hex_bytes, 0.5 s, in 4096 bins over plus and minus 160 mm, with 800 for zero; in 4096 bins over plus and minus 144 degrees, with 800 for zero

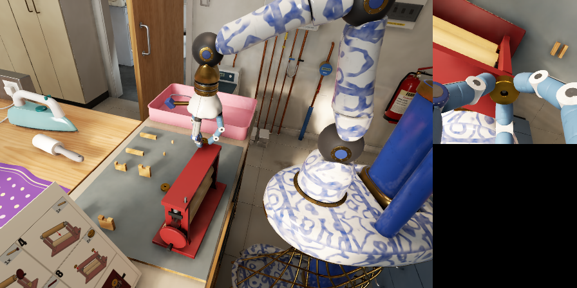R -4 418 576, 0 100 0, 41 0 91, 21, tips 0 -18 146, 16 9 146, -17 9 146. Base. Camera 621, 5 60 80, 100 -8 0

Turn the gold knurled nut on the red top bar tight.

8008057FE7FE800AFEF4B800800800800800800800800800800800800
